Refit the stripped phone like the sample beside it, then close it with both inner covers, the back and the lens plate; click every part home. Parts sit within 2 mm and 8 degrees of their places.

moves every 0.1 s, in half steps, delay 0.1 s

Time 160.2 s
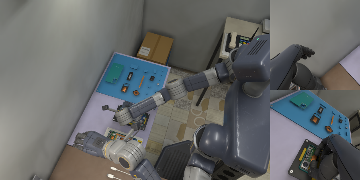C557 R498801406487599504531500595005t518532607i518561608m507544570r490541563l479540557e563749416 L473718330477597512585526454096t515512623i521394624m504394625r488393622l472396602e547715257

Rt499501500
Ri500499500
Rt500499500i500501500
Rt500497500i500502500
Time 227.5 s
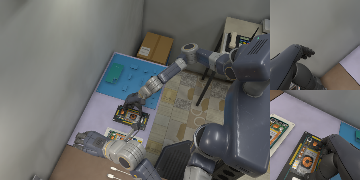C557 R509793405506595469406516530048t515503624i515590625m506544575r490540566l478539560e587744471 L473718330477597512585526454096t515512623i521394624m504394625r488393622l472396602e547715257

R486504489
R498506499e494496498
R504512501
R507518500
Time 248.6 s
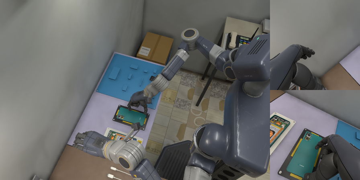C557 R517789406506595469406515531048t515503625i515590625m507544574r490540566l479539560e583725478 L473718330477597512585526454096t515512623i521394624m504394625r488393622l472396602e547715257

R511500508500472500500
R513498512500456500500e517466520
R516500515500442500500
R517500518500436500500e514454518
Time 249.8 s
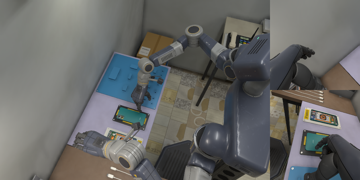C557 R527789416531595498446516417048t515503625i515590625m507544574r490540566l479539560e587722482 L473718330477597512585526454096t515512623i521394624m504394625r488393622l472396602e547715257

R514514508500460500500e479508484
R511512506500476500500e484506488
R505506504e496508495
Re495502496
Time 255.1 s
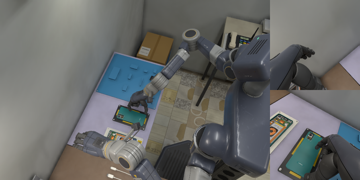C557 R517789406507595470405515527048t515503625i515590625m507544574r490540566l479539560e584727478 L473718330477597512585526454096t515512623i521394624m504394625r488393622l472396602e547715257

hold
hold
hold
R496500509500488500500e502484507
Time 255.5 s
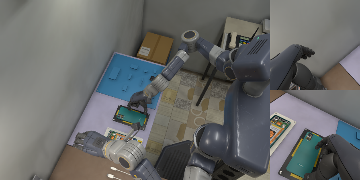C557 R516789405506595469406516530048t515503625i515590625m507544574r490540566l479539560e584727478 L473718330477597512585526454096t515512623i521394624m504394625r488393622l472396602e547715257

R490500517500472500500e506474512
R484500525500456500500
R479500532500444500500
R477498535500440500500e496470505
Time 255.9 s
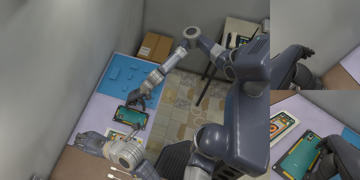C557 R513789409514595472401516505048t515503625i515590625m507544574r490540566l479539560e585723480 L473718330477597512585526454096t515512623i521394624m504394625r488393622l472396602e547715257

R476496532499440502500e493486500
R476496532499440502500
R476498532500438500500
R475498534500434500500
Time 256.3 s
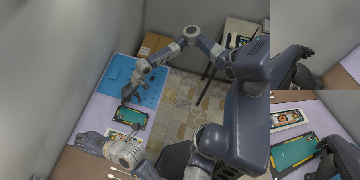C557 R508789418525595481409516462048t515503625i515590625m507544574r490540566l479539560e584721480 L473718330477597512585526454096t515512623i521394624m504394625r488393622l472396602e547715257

R478502533499432502500
R479508532499436502500e451510451
R484512525502450501500
R488514519502466501500
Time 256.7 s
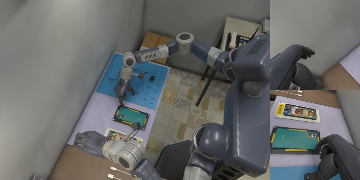C557 R502790425531595494437516424048t515503625i515590625m507544574r490540566l479539560e575726471 L473718330477597512585526454096t515512623i521394624m504394625r488393622l472396602e547715257

R497510510502482501500
hold
hold
R502500501
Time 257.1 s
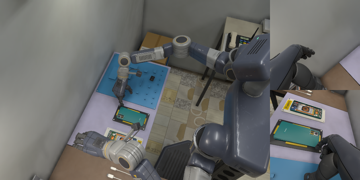C557 R501792427531595498447516417048t515503625i515590625m507544574r490540566l479539560e571726466 L473718330477597512585526454096t515512623i521394624m504394625r488393622l472396602e547715257

hold
hold
R503504500
R504510501
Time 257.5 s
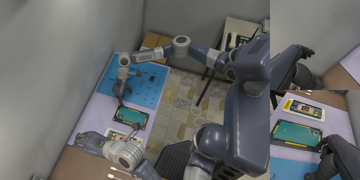C557 R501792427531595498447516417048t515503625i515590625m507544574r490540566l479539560e571726466 L473718330477597512585526454096t515512623i521394624m504394625r488393622l472396602e547715257

R503510502
R502506501
R503502500
hold
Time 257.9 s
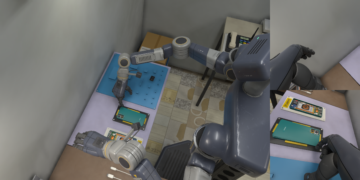C557 R501794427531595498447516417048t515503625i515590625m507544574r490540566l479539560e571727466 L473718330477597512585526454096t515512623i521394624m504394625r488393622l472396602e547715257

R503498500
R502498497
R501498496
hold
hold
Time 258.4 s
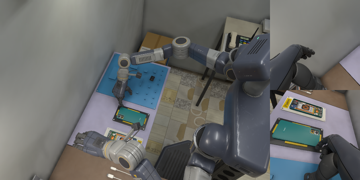C557 R501794426531595498446516417048t515503625i515590625m507544574r490540566l479539560e570727465 L473718330477597512585526454096t515512623i521394624m504394625r488393622l472396602e547715257

R503500500
hold
hold
hold
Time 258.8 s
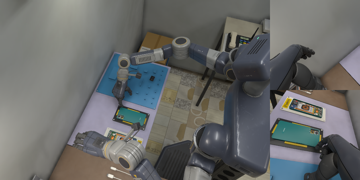C557 R501794426531595498446516417048t515503625i515590625m507544574r490540566l479539560e570727465 L473718330477597512585526454096t515512623i521394624m504394625r488393622l472396602e547715257

hold
hold
R503496500
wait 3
R503496502
R505494504500502500500
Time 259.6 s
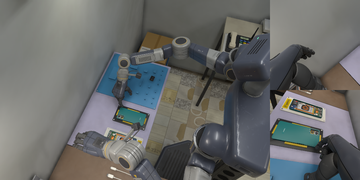C557 R501794426531595498446516417048t515503625i515590625m507544574r490540566l479539560e570727465 L473718330477597512585526454096t515512623i521394624m504394625r488393622l472396602e547715257

R508488496499510502500
R514484485499522502500
R523488472500542500500e539494541
R530496463500556500500e545490546
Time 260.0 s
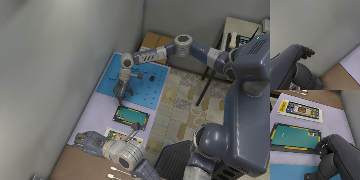C557 R502792423530595494436516425048t515503625i515590625m507544574r490540566l479539560e573727469 L473718330477597512585526454096t515512623i521394624m504394625r488393622l472396602e547715257

R535498459500560500500e542484541
R534498458500562500500e527472530
R532498457498562499500e514464521
R534500458498558499500e509482512
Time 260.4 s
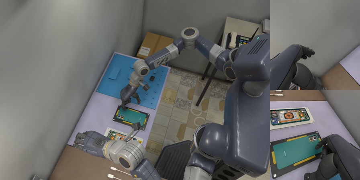C557 R509792414524595482409516461048t515503625i515590625m507544574r490540566l479539560e582723478 L473718330477597512585526454096t515512623i521394624m504394625r488393622l472396602e547715257

R533500459498556499500e512526501
R531498458497558500500e510550493
R531498458499562502500e498546483
R527502463502558501500
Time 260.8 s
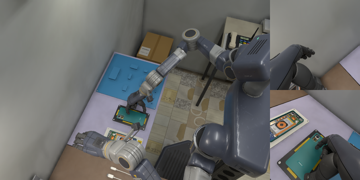C557 R516792404514595472401516503048t515503625i515590625m507544574r490540566l479539560e584726479 L473718330477597512585526454096t515512623i521394624m504394625r488393622l472396602e547715257

R519506472502542501500
R512508484499526502500
R506508495
R506514499
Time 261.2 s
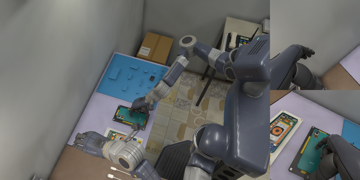C557 R519793398505595469406515530048t515503625i515590625m507544574r490540566l479539560e582733474 L473718330477597512585526454096t515512623i521394624m504394625r488393622l472396602e547715257

R507524500
R510534500
R513546500e502514494
R516550499
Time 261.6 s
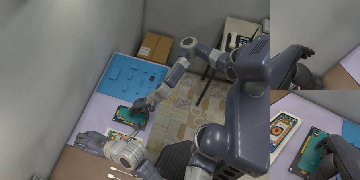C557 R519794398502595469405512530048t515503625i515589625m507544574r490540566l479539560e584736474 L473718330477597512585526454096t515512623i521394624m504394625r488393622l472396602e547715257

R513548500
Ri498501502
hold
R511546498
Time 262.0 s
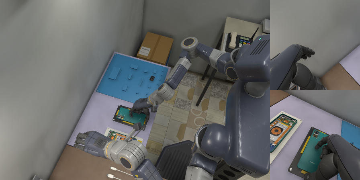C557 R519795399497595470405507531048t515503625i516589625m507544574r490540566l479539560e584736474 L474718330477597512585526454096t515512623i521394624m504394625r488393622l472396602e547715257

R507536500i498502501
R502510501
R496494502
R496492502498500486500
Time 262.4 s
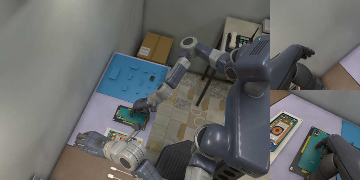C557 R519794398501595470405511530048t515503625i515590626m507544574r490540566l479539560e584736474 L473718330477597512585526454096t515512623i521394624m504394625r488393622l472396602e547715257

R502490501
R507484500i500500499
R506476499i501499499e495482504
R503470500e494478505
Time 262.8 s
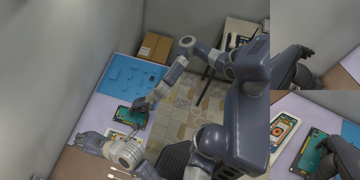C557 R519791398505595470406515531049t515503625i514591626m507544574r490540566l479539560e582734474 L473718330477597512585526454096t515512623i521394624m504394625r488393622l472396602e547715257

R502464501e495480504
R502462501e495480504
R502468501
hold
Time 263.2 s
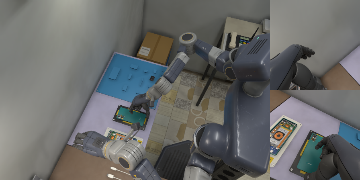C557 R519784398506595469406515531048t515503625i515590625m507544574r490540566l479539560e581729475 L473718330477597512585526454096t515512623i521394624m504394625r488393622l472396602e547715257

R504496501
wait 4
Rt500499500i500502500
Rt500494500i500507500
Rt500489499i500512499
